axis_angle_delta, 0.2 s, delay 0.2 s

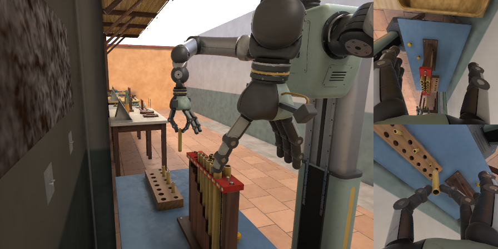R 432 -282 337, 0 1 -100, -77 64 0, 11, tips 0 -15 145, 23 84 142, 0 14 146, -23 85 142. L 476 355 416, -1 -17 -99, 100 -1 -1, 126, tips 0 76 145, 23 -74 147, 0 -74 147, -23 -74 147. Base. Camera 728 721 567, -30 -93 -20, -95 31 0

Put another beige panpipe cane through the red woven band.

right position: -0.9 8.8 4.4; rotation: 0.50 0.85 0.18 0.3; gripper: 0.0; thumb: 0.0 0.2 -0.1; index: 0.0 0.5 -0.3; middle: 0.0 -0.4 -0.2; ring: 0.0 0.4 -0.3
left position: 0.0 0.1 0.0
base: 0.0 0.0 0.0
